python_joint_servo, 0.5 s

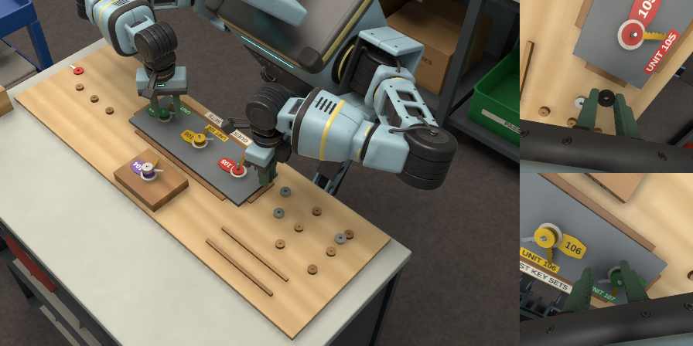R joints 130 31 -81 116 -78 98 40, 422 -95 79, 0 0 -100, 73 -68 0, 38. L joints 144 53 -96 127 -72 92 -1, 399 216 78, 0 1 -100, -96 -27 0, 22. Torso joints 335. Base. Camera 1026 804 1097, -46 -45 -76, -70 72 0
right.servo_j([2.271, 0.534, -1.415, 2.020, -1.363, 1.718, 0.689])
right.gripper.move(0.038)
left.servo_j([2.522, 0.928, -1.681, 2.219, -1.262, 1.599, -0.019])
left.gripper.move(0.022)
torso.move(0.335)
base.move(0.000, 0.000, 0.000)

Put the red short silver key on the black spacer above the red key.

right.servo_j([2.196, 0.948, -1.341, 2.108, -1.386, 1.791, -0.137])
left.servo_j([2.496, 0.658, -1.667, 2.131, -1.260, 1.527, 0.152])
left.gripper.move(0.013)
